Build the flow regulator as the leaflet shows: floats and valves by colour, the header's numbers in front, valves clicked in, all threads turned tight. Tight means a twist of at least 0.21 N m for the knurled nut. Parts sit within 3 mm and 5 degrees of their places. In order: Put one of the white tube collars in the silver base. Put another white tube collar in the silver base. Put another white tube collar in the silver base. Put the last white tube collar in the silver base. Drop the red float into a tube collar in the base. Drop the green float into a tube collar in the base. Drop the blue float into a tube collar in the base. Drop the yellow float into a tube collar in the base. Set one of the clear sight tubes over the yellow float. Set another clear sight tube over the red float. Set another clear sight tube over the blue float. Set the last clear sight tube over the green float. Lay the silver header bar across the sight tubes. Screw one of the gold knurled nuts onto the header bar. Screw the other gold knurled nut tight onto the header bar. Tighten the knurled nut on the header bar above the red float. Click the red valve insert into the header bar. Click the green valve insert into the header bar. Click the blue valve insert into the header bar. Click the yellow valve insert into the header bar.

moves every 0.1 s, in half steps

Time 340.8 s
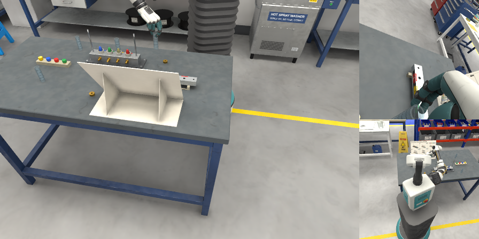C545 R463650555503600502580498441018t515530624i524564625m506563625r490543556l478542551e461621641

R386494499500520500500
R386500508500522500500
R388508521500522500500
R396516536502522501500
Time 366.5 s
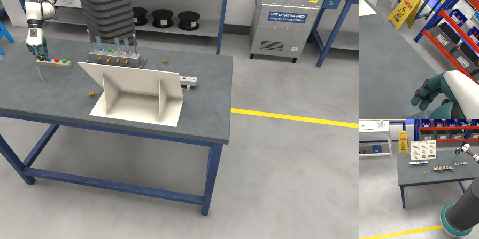C545 R322672529501600501506501400028t515525624i524568625m507568625r490540566l479539559e303631633

R431526442497512501500
R452518455497508501500
R473512474499504502500
hold
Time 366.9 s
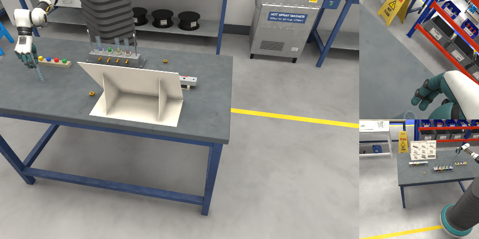C545 R312676520500600501501501400028t515525624i524568625m507568625r490540566l479539559e312625626

hold
hold
hold
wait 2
R502494505
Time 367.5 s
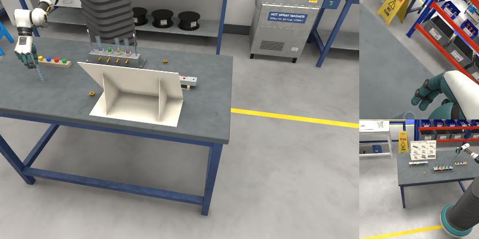C545 R312676520500600500501500400028t515525624i524568625m507568625r490540566l479539559e313625625

hold
R501494507
R502494505
hold
hold
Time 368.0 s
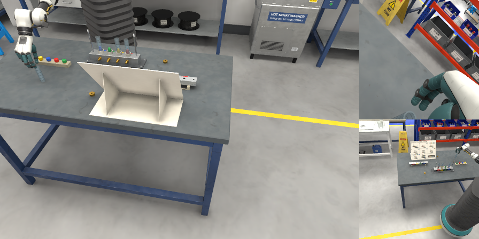C545 R313676521500600500501500400028t515525624i524568625m507568625r490540566l479539559e313625626

R500506504
R499518506
R499524506
R502520505
